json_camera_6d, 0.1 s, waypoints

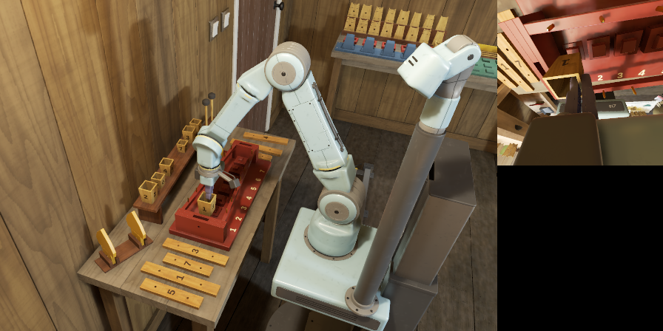R -125 91 1244, -7 82 57, 31 -53 79, 3. Base. Camera 979, 5 -78 -62
{"arm": {"position": [-0.125, 0.091, 1.244], "rotation": [-0.947, -0.232, 0.221, 0.314, -0.526, 0.791], "gripper": 0.003}, "base": [0.000, 0.000, 0.000]}

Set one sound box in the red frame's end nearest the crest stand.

{"arm": {"position": [-0.124, 0.109, 1.255], "rotation": [-0.947, -0.234, 0.221, 0.314, -0.526, 0.791], "gripper": 0.000}, "base": [0.000, 0.000, 0.000]}
